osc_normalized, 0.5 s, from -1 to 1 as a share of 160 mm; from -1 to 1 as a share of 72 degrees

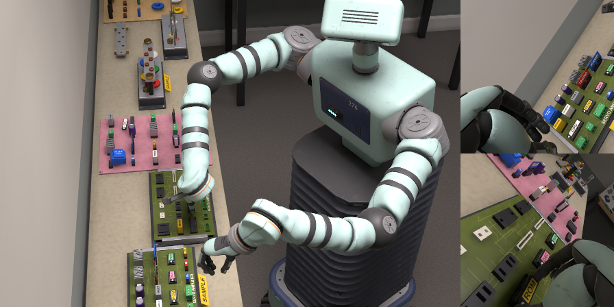R 522 -145 832, -2 0 -100, -49 -87 1, 19, tips 13 18 104, 13 62 105, 5 38 53. L 681 201 1024, 0 0 -100, -71 70 0, 10, tips 13 -28 105, 18 -51 105, 4 -51 106. Base. Camera 1195 930 2160, -44 -59 -67, -80 60 0

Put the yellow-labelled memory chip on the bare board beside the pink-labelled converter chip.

[0.004, 0.003, -0.003, 0.000, 0.000, 0.000, 0.42, -0.008, -0.113, 0.019, -0.012, 0.112, 0.022, 0.000, 0.000, 0.000, 0.000, 0.000, 0.000, 0.000, 0.000, 0.000, 0.75, 0.000, 0.000, 0.000, 0.000, 0.000, 0.000, 0.000, 0.000, 0.000, 0.000, 0.000, 0.000]
